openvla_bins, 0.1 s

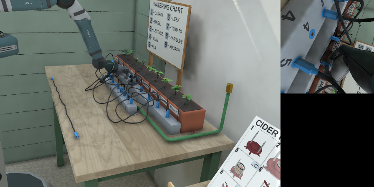R -24 -69 1522, 80 60 -7, 32 -33 89, 1, tips 16 36 105, 19 59 107, 6 45 63. Base. Camera 1427, 6 -92 -39

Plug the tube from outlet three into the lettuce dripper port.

128 131 129 128 128 128 0 128 128 128 128 128 128 128 128 128 128 128 128
